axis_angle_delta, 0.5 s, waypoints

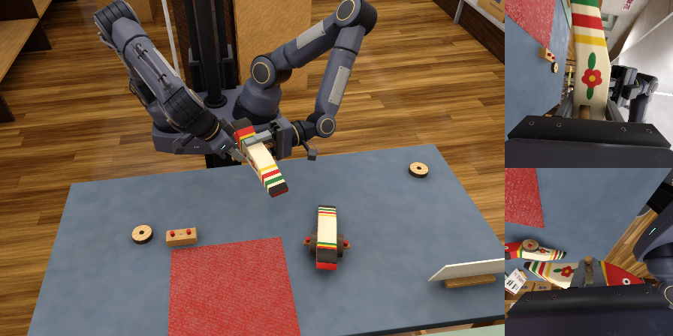R 464 54 1000, -18 49 -85, -94 -35 0, 12. L 450 87 996, 34 -94 -1, 5 1 100, 49. Base. Camera 1282 38 1717, -73 5 -69, 11 99 -5

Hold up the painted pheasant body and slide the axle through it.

right position: 0.0 0.0 0.0; gripper: 2.8
left position: 0.0 0.0 0.0; rotation: 0.00 -0.95 0.30 0.1; gripper: 3.9
base: 0.0 0.0 0.0
